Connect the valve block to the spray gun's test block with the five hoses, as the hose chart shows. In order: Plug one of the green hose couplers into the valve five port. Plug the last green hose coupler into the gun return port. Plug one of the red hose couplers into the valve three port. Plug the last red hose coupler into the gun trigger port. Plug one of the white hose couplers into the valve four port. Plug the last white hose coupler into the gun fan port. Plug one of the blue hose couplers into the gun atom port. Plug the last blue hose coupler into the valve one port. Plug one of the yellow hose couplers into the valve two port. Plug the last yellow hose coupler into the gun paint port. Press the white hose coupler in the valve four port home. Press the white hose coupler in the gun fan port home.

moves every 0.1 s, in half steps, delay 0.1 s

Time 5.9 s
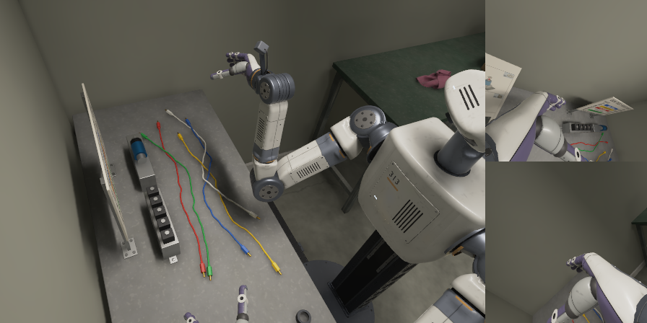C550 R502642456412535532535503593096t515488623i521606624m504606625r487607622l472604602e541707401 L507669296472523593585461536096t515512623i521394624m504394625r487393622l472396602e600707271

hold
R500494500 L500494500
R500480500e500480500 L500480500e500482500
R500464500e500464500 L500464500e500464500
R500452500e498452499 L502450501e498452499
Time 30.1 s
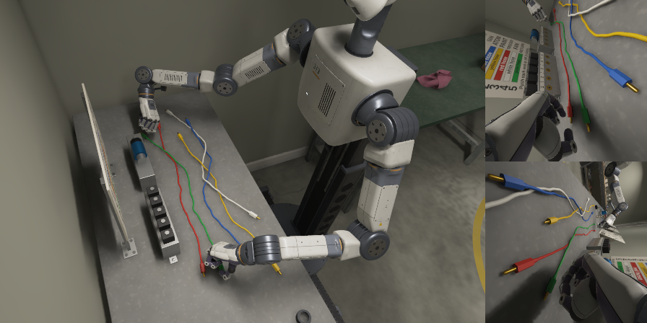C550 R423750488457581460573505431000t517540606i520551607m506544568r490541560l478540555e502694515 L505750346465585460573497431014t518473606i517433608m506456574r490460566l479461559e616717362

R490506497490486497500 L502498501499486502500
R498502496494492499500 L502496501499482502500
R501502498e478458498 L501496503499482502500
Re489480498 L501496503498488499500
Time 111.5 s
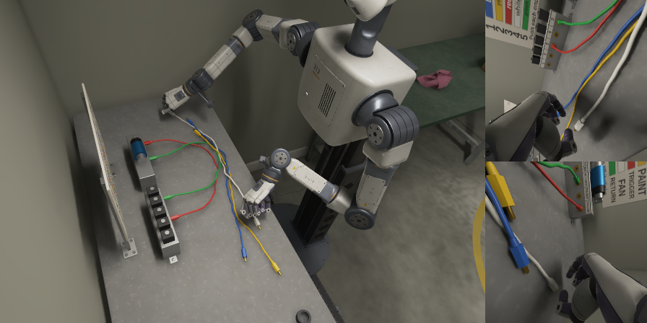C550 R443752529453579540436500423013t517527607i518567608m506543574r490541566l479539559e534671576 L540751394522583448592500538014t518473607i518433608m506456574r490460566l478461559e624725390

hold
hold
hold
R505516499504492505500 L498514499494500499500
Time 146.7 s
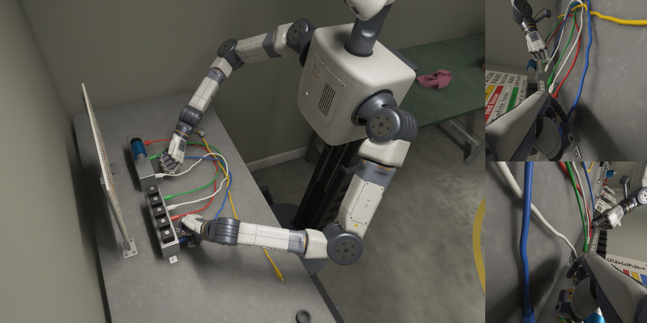C550 R448751445424561477536510407014t518527606i517567608m507544574r490540566l479539560e510688546 L480751371450584477542500409000t518463605i519447607m507455562r490458556l478458551e592708352

Rt492495500
hold
Rt492495499
R499486497t496497500i500496500
R510476506502506492500t499500501i501495500
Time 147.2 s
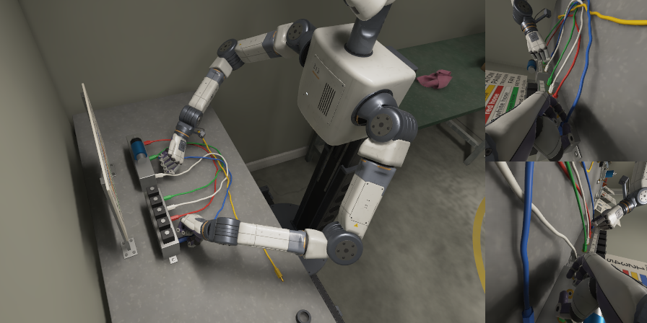C550 R449751445424560477536509407015t517525605i517567608m507543574r490540566l479539560e510688546 L480751371450584477542500409000t518463605i519447607m507455562r490458556l478458551e592708352

R524466519502512485500t499497502i501495500
R538472535505516477500t498500501i501495500
R546490547506516471500t499502501i500495500
R545504549503518469500i500495500
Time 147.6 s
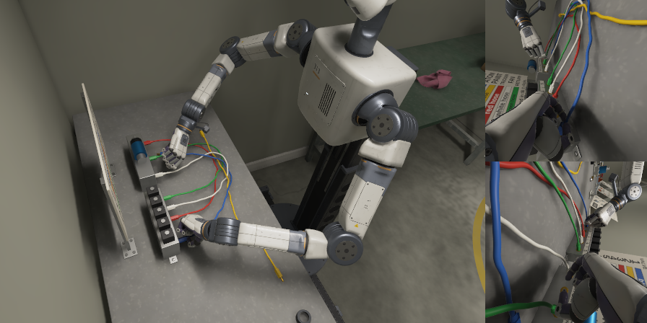C550 R454745450430569483529506405012t517525606i518560608m507543574r490540566l479539560e513686552 L480751371450584477542500409000t518463605i519446607m507455562r490458556l478458551e592708352

R543512545502518471500t500505500i500495500
R537518539501516472500t501505500i501495500
R531524533500514477500t501505500i501495500
R520528524501512482500t500505500i500496500
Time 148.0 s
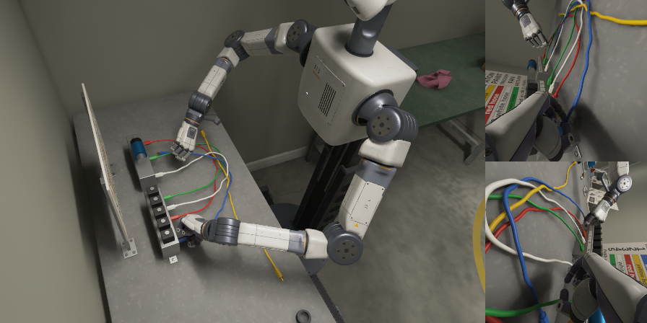C550 R464749460445583492517501402001t518532607i519554608m507543574r490540566l479539560e517683558 L480751371450584477542500409000t518463605i519446607m507455562r490458556l478458550e592708352

R512532514501508487500t500504500
R505534508501504491500t500504499
R502534501t500504499i500499499
R498530499t500504499
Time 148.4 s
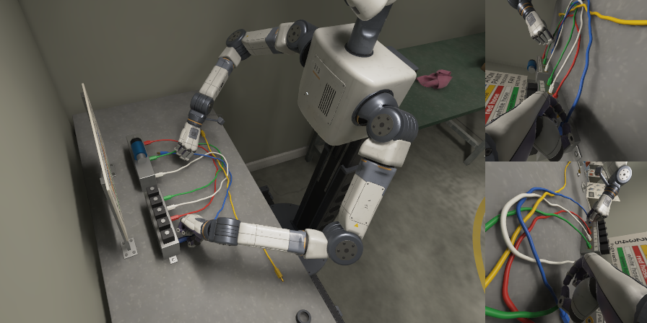C550 R466754462450586494514501401000t518536607i519551608m507543574r490540566l479539560e518685558 L480751371450584477542500409000t518463605i519446607m507455562r490458556l478458550e592708352

R501522498t500504500i501496498
R511512493t500504500
R524504484t500504500
R530502481t500505500
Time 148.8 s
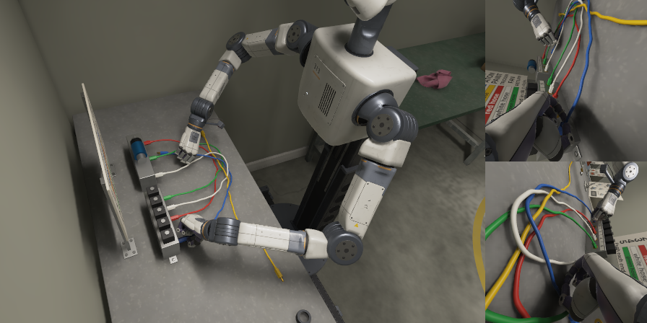C550 R468758461450586494514501401000t517539607i520550608m507543574r490540566l479539560e519687557 L480751371450584477542500409000t518463605i519446607m507455562r490458556l478458550e592708352

R532502482
R530500481t500506499
R532500482t500506498
R531500479t500507498
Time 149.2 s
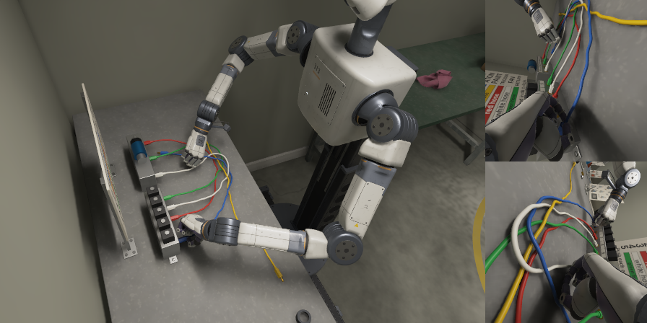C550 R474758457450586494514501401000t517541608i519551609m507543574r490540566l479539560e522691556 L480751371450584477542500409000t518463605i519446607m507455562r490458556l478458550e592708352

R531502479t502506496i501494496m500500499l500500499
R532502482t503513491i502488491m500500497r500501498l500500498
R529500483t504519486i504482486r500500497l501500497
R519492488t504520485i504481485m500500497r500500497l501501497
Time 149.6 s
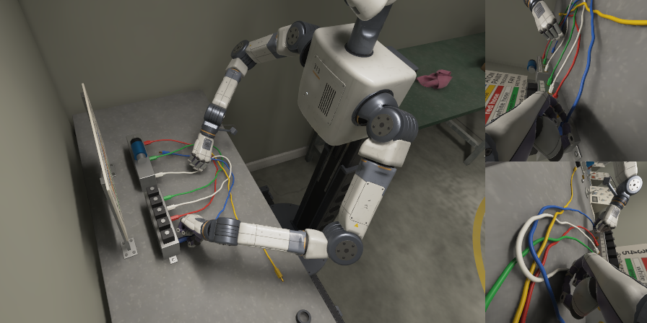C550 R482758453450586494514501401000t517542607i520551608m507544572r490540564l479539558e525695555 L480751371450584477542500409000t518463605i519446607m507455562r490458556l478458550e592708352

R508480495m500500498r500500498
R501466498t503512490i503489490m500500499r500501500l501500500
R498458499t501498498i500504497m500500502r500500502l500500502
R497470501t500486499i498514499
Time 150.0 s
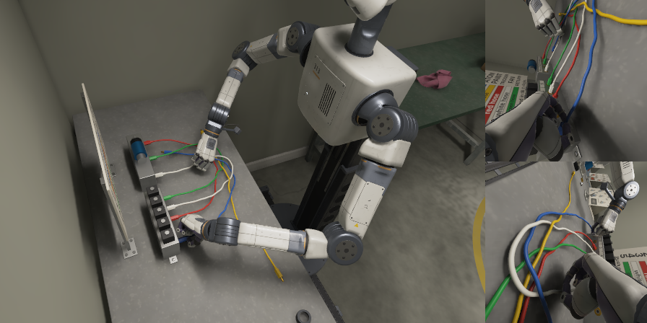C550 R483753453450586494514501401000t517542607i519551608m507544570r490541563l479539556e524693556 L480751371450584477542500409000t518463605i519446607m507455562r490458556l478458551e592708352

R498488499t500485500i498515501r500500502l500500502
R498500499t500487502m499500502r500500502l500500502
R498500499t500494501
hold
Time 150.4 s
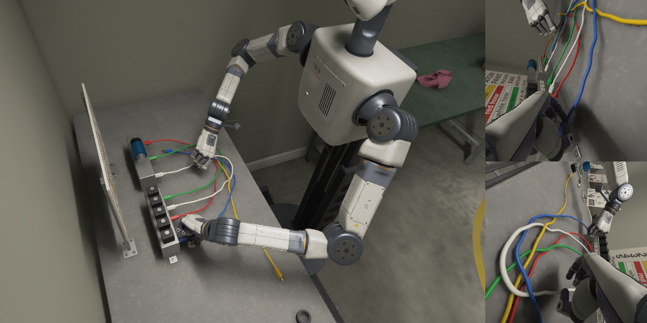C550 R483750453450586494514501401012t517528606i517566608m506543573r490540565l479539559e524692556 L480751371450584477542500409000t518463605i519446607m507455562r490458556l478458550e592708352

R495500509501504498500t500501499i500498499
R486498522500512496500t501505498i501495498m500500499r500500499l500500499
R480496537498520492500t500502499i500498499m501500500r499500500l500499500
R476498544499524490500t501505499i501496499m500500498r500500498l500500499
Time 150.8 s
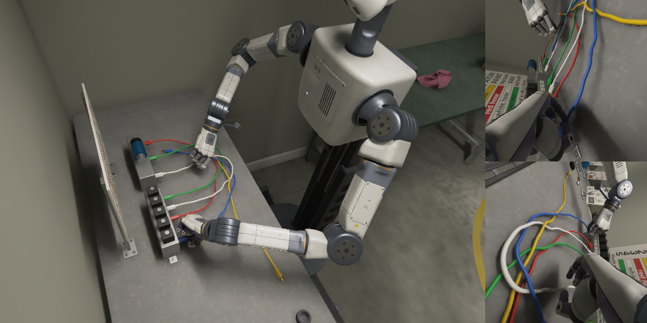C550 R481750457452588498506501400009t518530605i518564607m506543573r490540565l479539559e525691558 L480751371450584477542500409000t518463605i519446607m507455562r490458556l478458550e592708352

R473502544500526488500t500500501i500500501m500500501r500500501l500500501
R473508540500526488500t500503499i500496499m500500499r500500498l500500499
R479516531500522488500t500499500i500499500m500500501r500500501l500500501
R485522524501518491500t500498501i500501501m500500501
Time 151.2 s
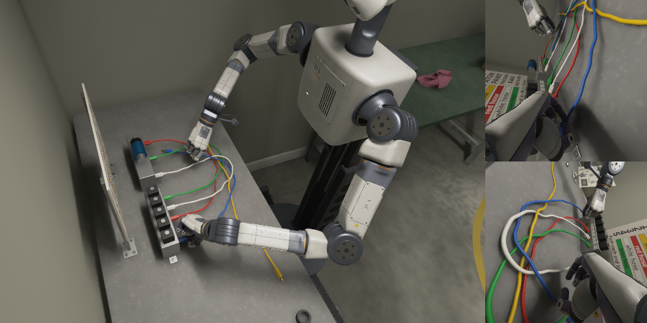C550 R476751465460592505489500401005t518532605i518562606m506543573r490540565l478539559e526689561 L480751371450584477542500409000t518463605i519446607m507455562r490458556l478458550e592708352

R489528514500512496500
R494530506
R498528499
R501524498
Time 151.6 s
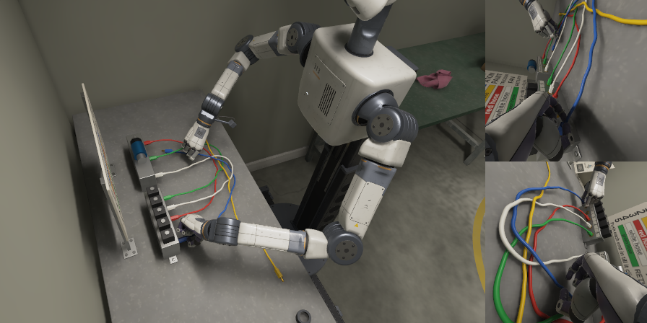C550 R475757467462592507483501401009t518530606i518564608m506543574r490540566l478539560e528691560 L480751371450584477542500409000t518463605i519446607m507455562r490458556l478458551e592708352

R500516500
hold
hold
Rt500505500i500495500
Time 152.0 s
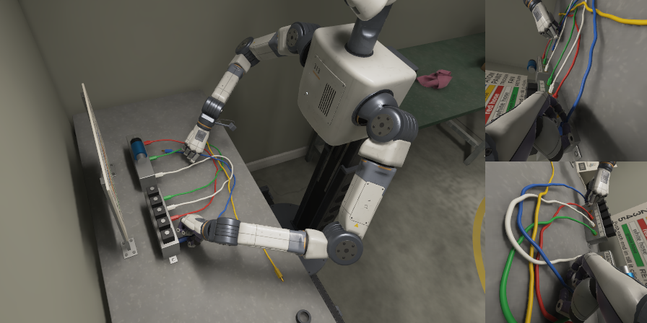C550 R475759467462592507483501401009t518530607i518564608m506543574r490540566l478539560e528692560 L480751371450584477542500409000t518463605i519446607m507455562r490458556l478458550e592708352

hold
Ri500495500
Ri501495500
Rt500501500i501495500
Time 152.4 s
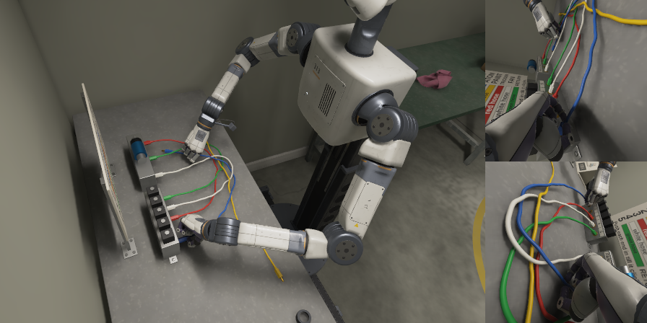C550 R475759467462592507483501401002t518534607i518559608m506543574r490540566l478539560e528692560 L480751371450584477542500409000t518463605i519446607m507455562r490458556l478458550e592708352

Rt500502500i501495500
Rt500503500i501495500
Ri500495499
Rt500504499i501494498
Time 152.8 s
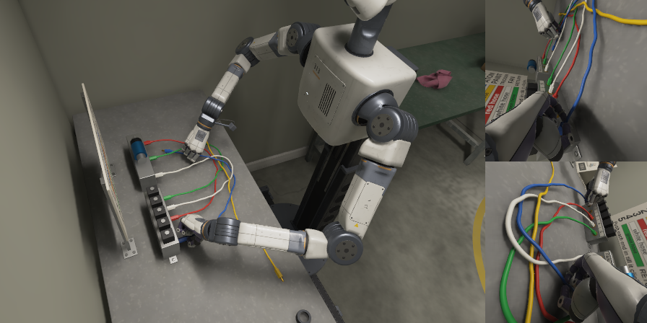C550 R475759467462592507483501401000t518536607i519554609m506543574r490540566l478539560e528692560 L480751371450584477542500409000t518463605i519446607m507455562r490458556l478458551e592708352

hold
Rt500502498i501496498
Rt500506496i501493495m500500498r500500498l501500498
Rt500510494i501489493m500500497r500500497
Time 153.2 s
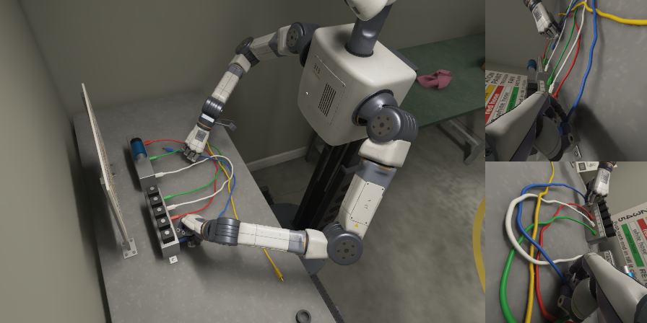C550 R475759467462592507484501401000t518536607i520553608m506543573r490540565l479539559e528692560 L480751371450584477542500409000t518463605i519446607m507455562r490458556l478458550e592708352

Rm500500497l501500497
R498500499t500510495m500500497r500500497l501500497
R498494499m500500497r500500497
R498486499i500490494m500500497l500500498
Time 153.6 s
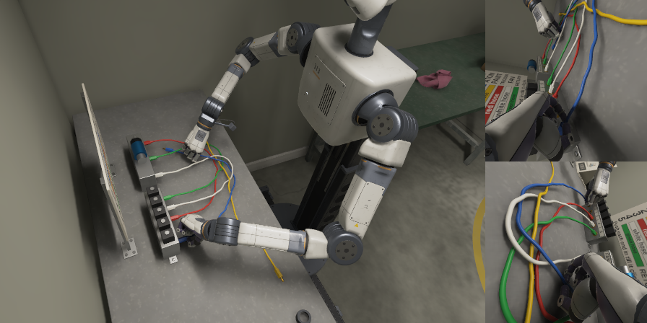C550 R475758467462592507483501401000t519536606i521552608m506543569r490540561l479539556e528692560 L480751371450584477542500409000t518463605i519446607m507455562r490458556l478458550e592708352

R504478498m500500497r500500497l500500498
R509474496m500500497l500500498
R517472492499502497500m500500497r500501497l500501498
R524468484499504495500m500500497l500501498
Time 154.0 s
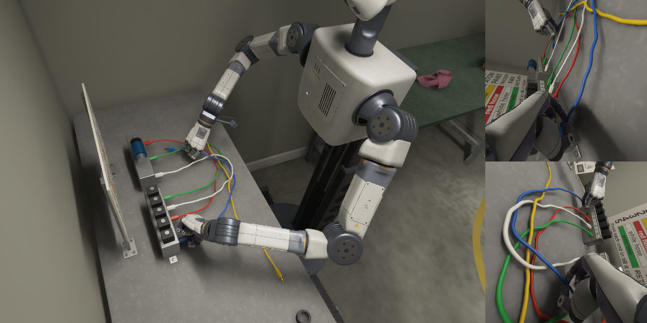C550 R477753467462592507483501401000t518536606i519552608m506543566r491540559l479540553e528690561 L480751371450584477542500409000t518463605i519446607m507455562r490458556l478458550e592708352

R526462481500504493500
R522456479500504493500m500501498r499501498l500501498
R514452481498504492500
R509448482498504492500l500501499
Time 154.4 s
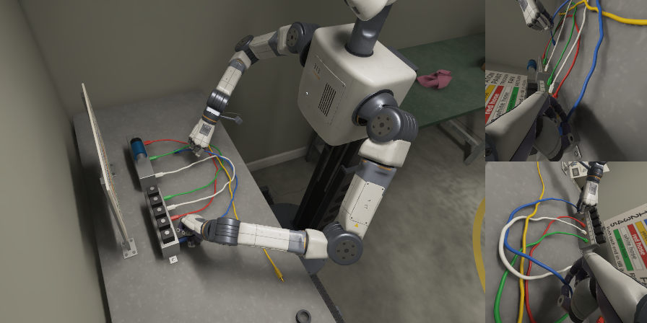C550 R482745463467594507480501402000t518536606i519552608m506544563r490541556l478541551e527690560 L480751371450584477542500409000t518463605i519446607m507455562r490458556l478458550e592708352

R504446486498506492500m500501499r500502499
R500444488498506492500
R495444492498506492500
R493446496499504490500
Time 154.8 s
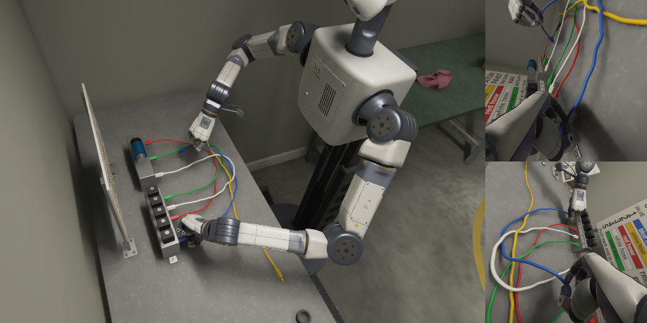C550 R483732460474596507476500403000t518536606i519552608m506545562r490543556l478541551e523688559 L480751371450584477542500409000t518463605i519446607m507455562r490458556l478458550e592708352

R491448499498504492500
R489450503498504492500
R491458504
R491468504500502496500
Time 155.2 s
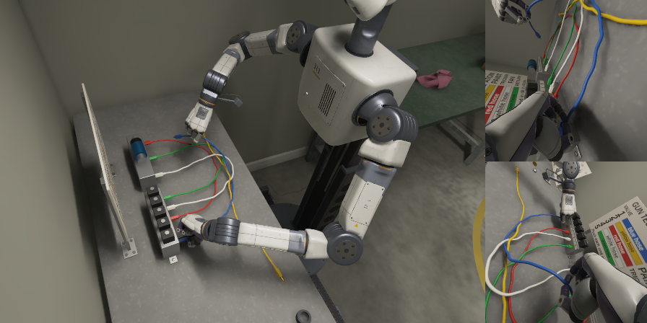C550 R481722461478597506474501403000t518536606i519552608m506545562r490543556l478541551e520685559 L480751371450584477542500409000t518463605i519446607m507455562r490458556l478458551e592708352

R495482501499502497500
R497494501
hold
hold
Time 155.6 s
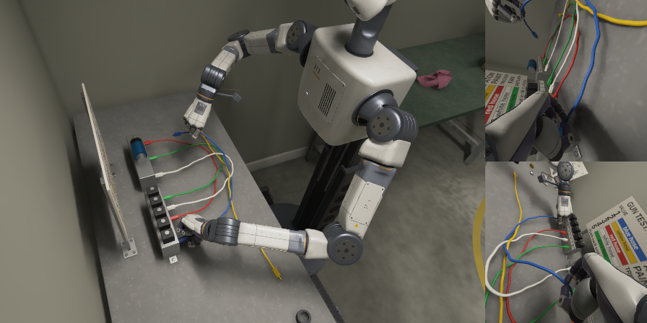C550 R481721461479598506473501404000t518536606i519552608m506545562r490543556l478541551e519684559 L480751371450584477542500409000t518463605i519446607m507455562r490458556l478458551e592708352

hold
hold
hold
hold
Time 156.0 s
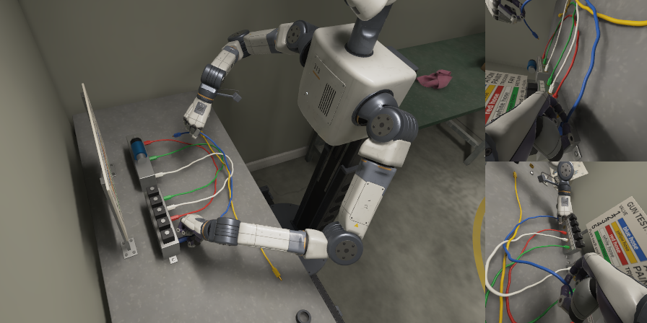C550 R481721461479598506473501404000t518536606i519552608m506545562r490543556l478541551e519684559 L480751371450584477542500409000t518463605i519446607m507455562r490458556l478458550e592708352

hold
hold
hold
hold
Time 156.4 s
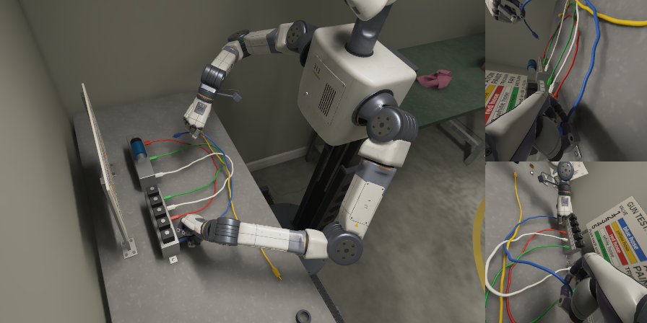C550 R481721461479598506473501404000t518536606i519552608m506545562r490543556l478541551e519684559 L480751371450584477542500409000t518463605i519446607m507455562r490458556l478458550e592708352

R491502523501504503500
R482506545503510507500
R477514565505516508500
R475524572504520509500
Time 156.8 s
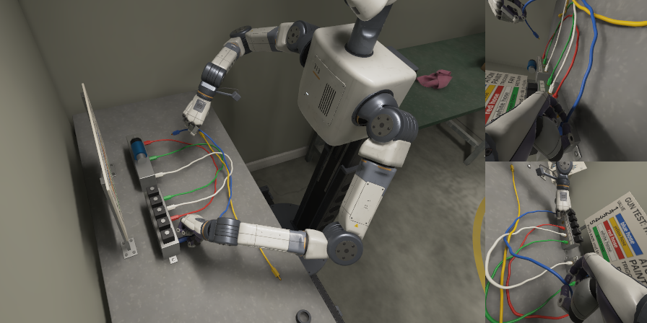C550 R478722469476597509467501406000t518536606i519552608m506545562r490543556l478541551e522679565 L480751371450584477542500409000t518463605i519446607m507455562r490458556l478458550e592708352

R476534570505522510500
R479544565506522513500
R482558557506522513500
R487568548506522513500
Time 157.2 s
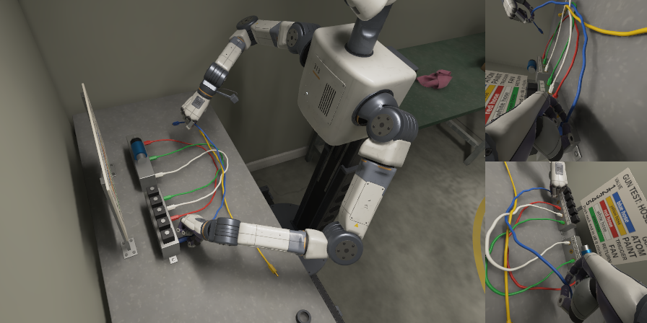C550 R473731483470594517452501412000t518536606i519552608m506545562r490543556l478541551e529674572 L480751371450584477542500409000t518463605i519446607m507455562r490458556l478458550e592708352

R492576533505522510500
R496580521505520510500
R500580512505514508500
R502572504504510505500
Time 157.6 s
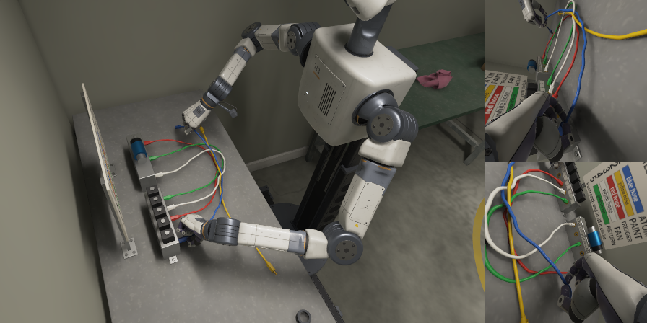C550 R472747489467591524441500419000t518536606i519552608m506545562r490543556l478541551e535684570 L480751371450584477542500409000t518463605i519446607m507455562r490458556l478458550e592708352

R504560498
R503544495
R502524497t500506496i501496496m500500502r500499502l500499501
R501510498t499497501i499506499m500499507r500498506l501498506
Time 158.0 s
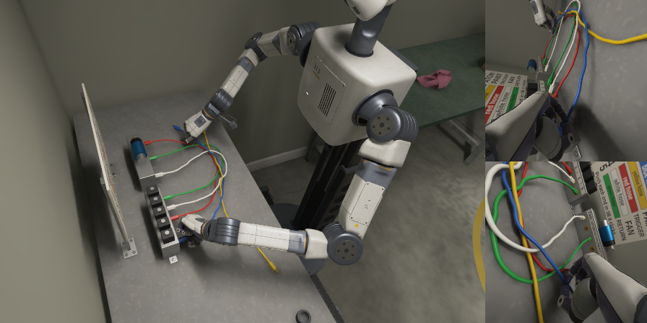C550 R473756488467591526439500421000t518536606i519553608m506545563r490542557l478541551e538691567 L480751371450584477542500409000t518463605i519446607m507455562r490458556l478458550e592708352

Rt499492500i498514500r500499506l501498505
Rt499490501i498514500m500499509r500498508
Rr500499505l500500502
Rm500500505l500500502
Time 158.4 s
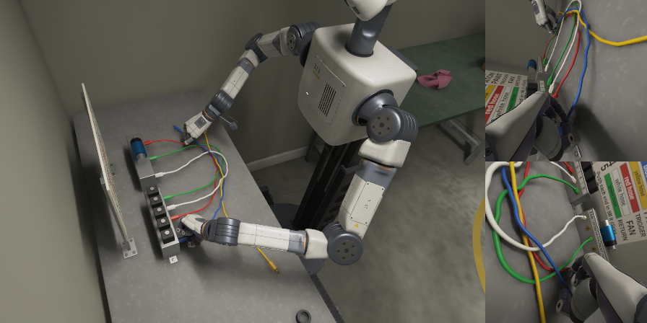C550 R473756488467591526439500421013t517527607i517567608m506544572r490540565l479539556e538691567 L480751371450584477542500409000t518463605i519446607m507455562r490458556l478458550e592708352

Rt500499500m500500502
R497496501501500503500i500499500r500500501l500500502
R493480503507500511500i500499500
R491466506513500517500
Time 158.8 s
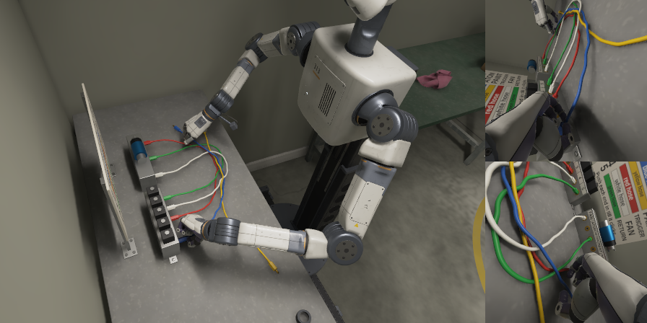C550 R472753489462588529439500421014t517526607i517567608m506544574r490540566l478539559e539691567 L480751371450584477542500409000t518463605i519446607m507455562r490458556l478458550e592708352

R492472505
R496490502504500505500
hold
hold
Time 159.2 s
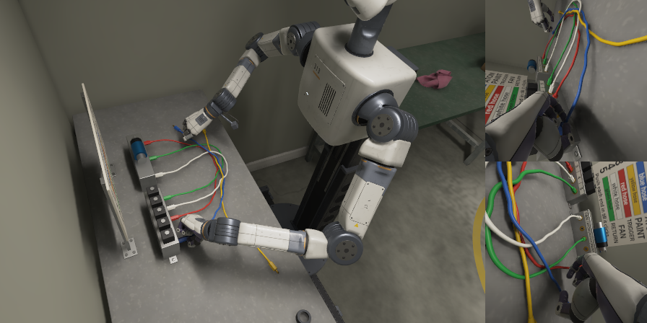C550 R471751490459585531439500421014t517526607i517567608m506544574r490540566l478539559e539691567 L480751371450584477542500409000t518463605i519446607m507455562r490458556l478458550e592708352

hold
R490480508499502497500
R479464523498504496500
R457466540498508496500
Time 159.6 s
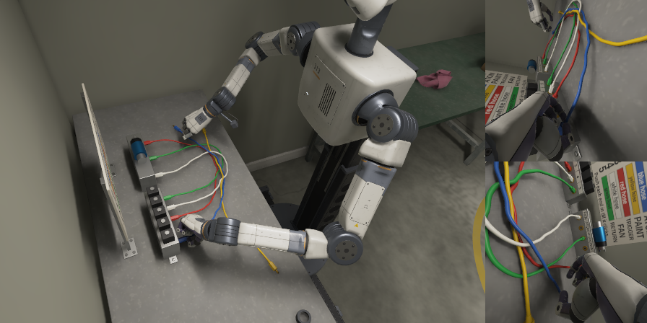C550 R470747492460586531438500422014t517526607i517567608m506544574r490540566l478539559e537687569 L480751371450584477542500409000t518463605i519446607m507455562r490458556l478458550e592708352

R441484551500512500500
R436504552508512507500
R442522545512510512500
R462536528512508512500
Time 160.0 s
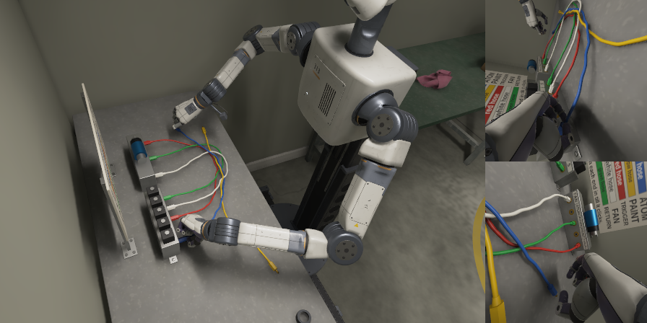C550 R458747502460583538432500427014t517526607i517567608m506544574r490540566l478539559e536685570 L480751371450584477542500409000t518463605i519446607m507455562r490458556l478458550e592708352

R478538517510506511500
R491528506
hold
R498502499
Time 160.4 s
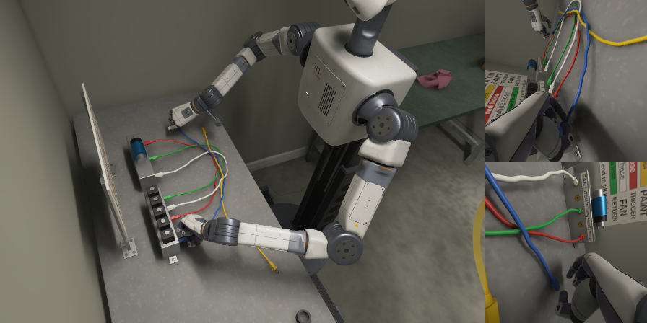C550 R455752504457580542430500428014t517526607i517567608m506544574r490540566l478539559e537690567 L480751371450584477542500409000t518463605i519446607m507455562r490458556l478458550e592708352

hold
hold
R500512500504500505500
R501522498506498509500
R501528498506498506500
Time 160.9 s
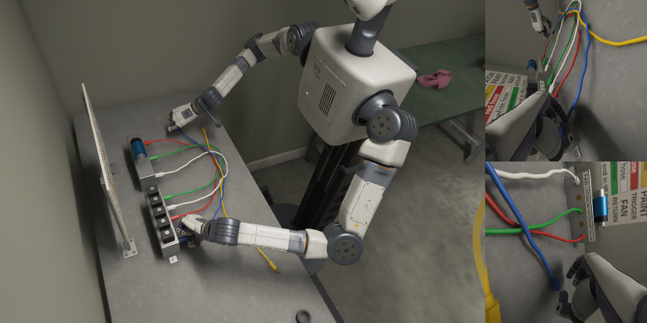C550 R455754504454577544430500428014t517526607i517567608m506544574r490540566l478539559e538692566 L480751371450584477542500409000t518463605i519446607m507455562r490458556l478458550e592708352

R501526498
R500524500
R500518500
R498510499
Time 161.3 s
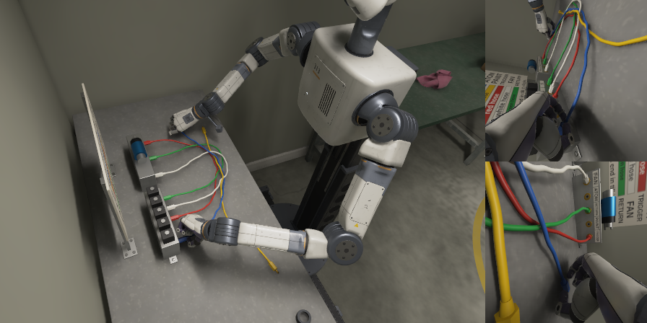C550 R455759504453577544431500428014t517526607i517567608m506544574r490540566l478539559e539694564 L480751371450584477542500409000t518463605i519446607m507455562r490458556l478458550e592708352

hold
hold
Rt500505500i500495500
hold
hold
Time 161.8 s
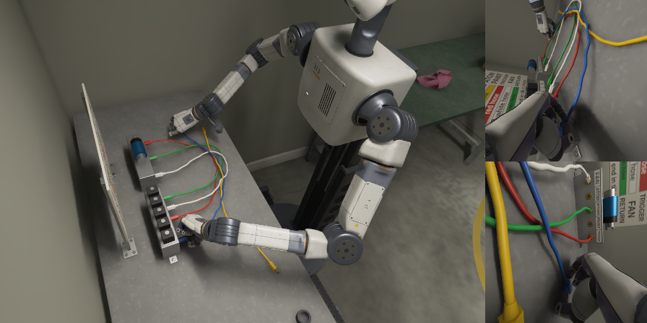C550 R455759504453577544431500428011t517528607i517565608m506544574r490540566l478539559e539695564 L480751371450584477542500409000t518463605i519446607m507455562r490458556l478458550e592708352

Rt500502500i500495500
Ri500495500
Rt500502500
Rt501501498i501497498
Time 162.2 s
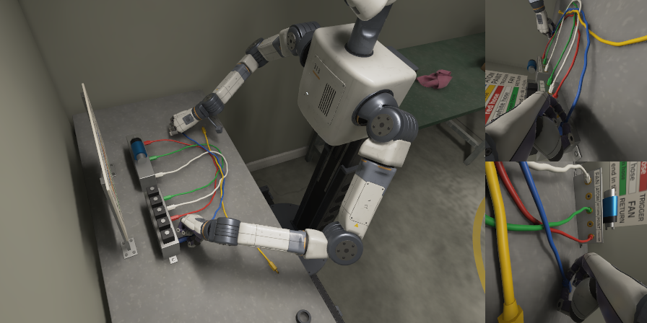C550 R455759504453577544431500428006t517531607i518560608m506543574r490540566l478539559e539695564 L480751371450584477542500409000t518463605i519446607m507455562r490458556l478458550e592708352

Rt501509495i502491495m500500497r500500498l501500499
Rt502516491i503485490r500500497l501500497
Rt502518490i503484490m500500497
R498500499t502518490i503482489m500500497r500500497
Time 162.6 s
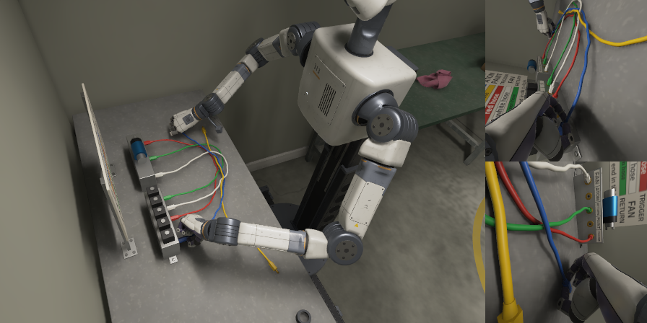C550 R455759504453577544431500428002t518534605i520558607m506544571r490540564l479539557e539695564 L480751371450584477542500409000t518463605i519446607m507455562r490458556l478458551e592708352

R498492499t501515493i501486492m500500497r500500497l501501498
R500482500t501510496i501490495m500500497l501501498
R500468500t500507497i501492496m500500497r500500497l500500498
R500464500m500500497r500500497l500500498
